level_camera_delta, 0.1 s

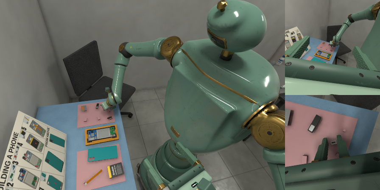R -176 875 752, -36 85 39, 73 0 68, 23. L 103 443 211, -53 10 84, 85 10 52, 110. Base. Camera 898, 6 70 71, 100 -9 0

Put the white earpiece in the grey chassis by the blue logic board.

R500507500500500500500 L500500500
